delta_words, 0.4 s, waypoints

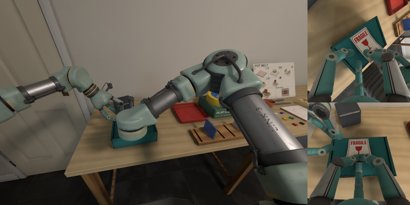R -98 365 414, -17 64 75, 90 41 -15, 0, tips 0 -7 146, 7 3 146, -8 5 145. L -174 344 451, 52 84 14, 83 -53 18, 27, tips 0 22 146, 19 -11 146, -19 -11 147. Camera 481, 0 52 85, 100 0 0

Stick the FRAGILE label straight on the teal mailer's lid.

R right 2 down 18 near 7 tipaway 0t500504498i493497496m505496497 L right 65 down 33 away 22 tipaway 0 open 1t500500500i500500500m500500499
